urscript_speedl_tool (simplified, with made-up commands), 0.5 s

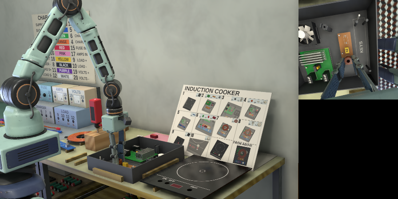R -159 575 1594, 0 100 0, -58 0 -81, 25. Base. Camera 613, -1 21 98, 100 7 0

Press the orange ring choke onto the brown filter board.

speedl(in_tool([0.000, 0.000, 0.013, 0.00, 0.00, 0.00]), a=5)
rq_move(225)
set_base([0.000, 0.000, 0.000])
